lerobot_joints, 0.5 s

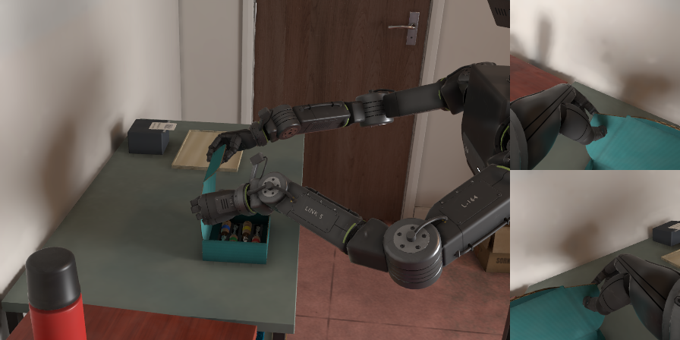R joints 58 37 -61 83 28 -35 110, 713 -127 163, 45 74 -50, 85 -53 0, 9, tips 12 24 104, 13 54 105, 5 36 62, -8 34 55, -18 33 50. L joints 58 34 -62 84 23 -38 116, 710 107 162, 47 -73 -50, -84 -54 0, 7, tips 13 -25 104, 13 -52 105, 5 -37 62, -8 -34 55, -18 -33 50. Torso joints 697. Base. Camera 518 1278 787, 6 -91 -42, -100 -8 2
{"right_j1.pos": 58.4, "right_j2.pos": 36.5, "right_j3.pos": -61.3, "right_j4.pos": 82.8, "right_j5.pos": 28.2, "right_j6.pos": -35.2, "right_j7.pos": 110.3, "right_grip.pos": 11, "right_thumb_x.pos": 12.3, "right_thumb_y.pos": 24.0, "right_thumb_z.pos": 104.3, "right_index_x.pos": 12.6, "right_index_y.pos": 54.2, "right_index_z.pos": 105.0, "right_middle_x.pos": 5.4, "right_middle_y.pos": 36.4, "right_middle_z.pos": 61.9, "right_ring_x.pos": -8.0, "right_ring_y.pos": 34.1, "right_ring_z.pos": 55.2, "right_little_x.pos": -18.2, "right_little_y.pos": 32.8, "right_little_z.pos": 49.5, "left_j1.pos": 58.4, "left_j2.pos": 34.4, "left_j3.pos": -62.1, "left_j4.pos": 84.0, "left_j5.pos": 22.8, "left_j6.pos": -37.9, "left_j7.pos": 115.6, "left_grip.pos": 8, "left_thumb_x.pos": 12.8, "left_thumb_y.pos": -25.1, "left_thumb_z.pos": 104.0, "left_index_x.pos": 13.3, "left_index_y.pos": -52.0, "left_index_z.pos": 105.0, "left_middle_x.pos": 5.3, "left_middle_y.pos": -36.5, "left_middle_z.pos": 62.4, "left_ring_x.pos": -8.1, "left_ring_y.pos": -34.0, "left_ring_z.pos": 55.3, "left_little_x.pos": -17.9, "left_little_y.pos": -32.8, "left_little_z.pos": 49.7, "t1.pos": 696.8, "forward.pos": 0.0, "left.pos": 0.0, "turn_left.pos": 0.0}

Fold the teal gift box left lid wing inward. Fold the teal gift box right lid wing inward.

{"right_j1.pos": 58.3, "right_j2.pos": 36.4, "right_j3.pos": -61.2, "right_j4.pos": 82.9, "right_j5.pos": 28.0, "right_j6.pos": -35.4, "right_j7.pos": 110.4, "right_grip.pos": 3, "right_thumb_x.pos": 12.3, "right_thumb_y.pos": 28.0, "right_thumb_z.pos": 104.3, "right_index_x.pos": 12.6, "right_index_y.pos": 50.2, "right_index_z.pos": 105.0, "right_middle_x.pos": 5.4, "right_middle_y.pos": 36.5, "right_middle_z.pos": 62.0, "right_ring_x.pos": -8.0, "right_ring_y.pos": 34.1, "right_ring_z.pos": 55.3, "right_little_x.pos": -18.1, "right_little_y.pos": 32.8, "right_little_z.pos": 49.6, "left_j1.pos": 58.3, "left_j2.pos": 34.2, "left_j3.pos": -62.0, "left_j4.pos": 83.9, "left_j5.pos": 22.6, "left_j6.pos": -38.0, "left_j7.pos": 115.7, "left_grip.pos": 0, "left_thumb_x.pos": 12.7, "left_thumb_y.pos": -30.1, "left_thumb_z.pos": 104.8, "left_index_x.pos": 13.2, "left_index_y.pos": -48.3, "left_index_z.pos": 105.5, "left_middle_x.pos": 5.3, "left_middle_y.pos": -36.6, "left_middle_z.pos": 62.0, "left_ring_x.pos": -8.2, "left_ring_y.pos": -34.1, "left_ring_z.pos": 55.0, "left_little_x.pos": -17.7, "left_little_y.pos": -32.8, "left_little_z.pos": 49.6, "t1.pos": 696.8, "forward.pos": -0.1, "left.pos": 0.2, "turn_left.pos": 0.0}
